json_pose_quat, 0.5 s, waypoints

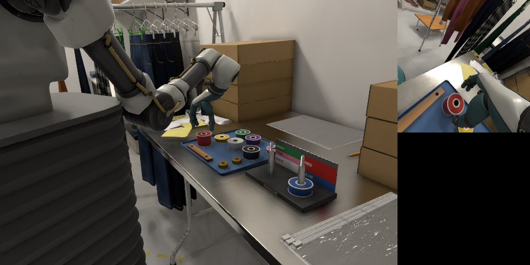R 533 -57 78, 0 0 -100, 17 98 0, 67, tips 15 6 124, 24 88 126, 6 87 125, -10 40 66, -22 39 59. Base. Camera -223 -610 384, 75 57 -34, 59 -81 -6
{"arm": {"position": [0.533, -0.057, 0.078], "rotation": [0.001, -0.087, -0.996, 0.000], "gripper": 0.067, "thumb": [0.015, 0.006, 0.124], "index": [0.024, 0.088, 0.126], "middle": [0.006, 0.087, 0.125], "ring": [-0.010, 0.040, 0.066], "little": [-0.022, 0.039, 0.059]}, "base": [0.000, 0.000, 0.000]}

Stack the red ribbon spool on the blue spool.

{"arm": {"position": [0.533, -0.059, 0.051], "gripper": 0.064, "thumb": [0.015, 0.009, 0.124], "index": [0.024, 0.085, 0.126], "middle": [0.006, 0.085, 0.125], "little": [-0.021, 0.039, 0.059]}}
